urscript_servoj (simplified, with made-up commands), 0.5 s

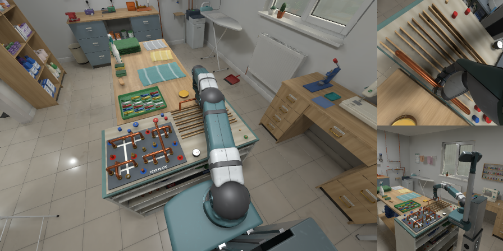R joints 15 68 41 71 164, 747 -194 103, 60 1 -80, -80 -1 -60, 9, tips 15 36 123, 23 60 125, 6 60 124. Torso joints 727. Base. Head -21 51. Camera 12 146 792, 58 -22 -78, -35 -94 0
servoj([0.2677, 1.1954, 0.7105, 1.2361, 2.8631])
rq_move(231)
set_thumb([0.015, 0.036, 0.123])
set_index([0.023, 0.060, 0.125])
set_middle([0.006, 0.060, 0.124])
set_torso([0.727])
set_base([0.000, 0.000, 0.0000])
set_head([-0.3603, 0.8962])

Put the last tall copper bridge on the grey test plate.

servoj([0.2669, 1.1251, 0.7013, 1.3148, 2.8325])
rq_move(255)
set_thumb([0.016, 0.053, 0.117])
set_index([0.022, 0.048, 0.121])
set_middle([0.006, 0.052, 0.121])
